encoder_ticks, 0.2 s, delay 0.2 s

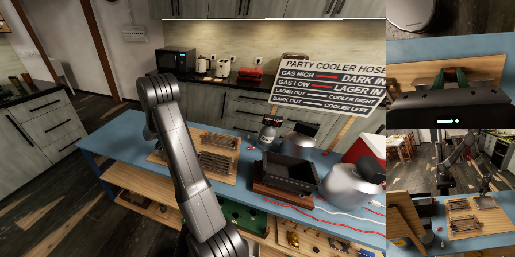R joints -46 50 84 0 46 50, 470 325 846, 0 0 -100, 9 100 0, 28. Torso joints 459. Base. Camera -84 24 1517, 79 20 -58, 25 -97 0
1530,2611,3009,2049,2574,2621,28,459,0,0,2048

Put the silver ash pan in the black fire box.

1543,2538,3029,2048,2628,2608,18,459,0,0,2048
